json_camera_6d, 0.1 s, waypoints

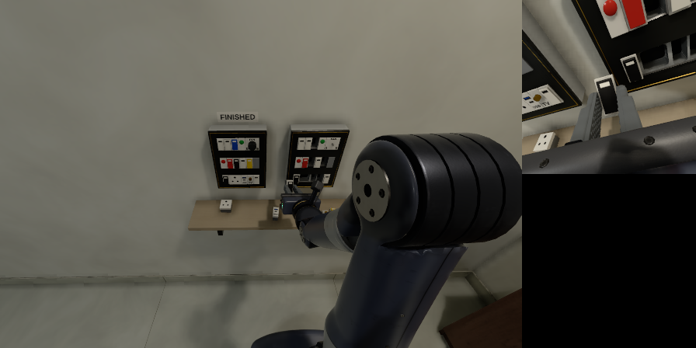R 102 50 700, -15 -41 90, 99 1 17, 21. Base. Camera 1459, 0 -77 -64
{"arm": {"position": [0.102, 0.050, 0.700], "rotation": [0.076, -0.914, -0.398, 0.985, 0.008, 0.170], "gripper": 0.021}, "base": [0.000, 0.000, 0.000]}

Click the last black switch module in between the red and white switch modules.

{"arm": {"position": [0.113, 0.042, 0.694], "rotation": [0.073, -0.869, -0.489, 0.988, -0.002, 0.151], "gripper": 0.012}, "base": [0.000, 0.000, 0.000]}
